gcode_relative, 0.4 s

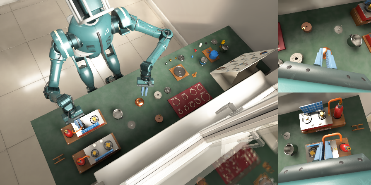R 521 -346 182, 50 1 -86, 2 -100 0, 6. L 528 118 134, 49 -29 -82, -52 -86 -1, 12. Base. Camera 867 -263 1299, -29 28 -92, 53 85 9

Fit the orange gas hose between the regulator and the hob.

T1 G91 G1 X-22.5 Y1.4 Z-11.4 A0.9 B-12.8 C-0.3 S4.7
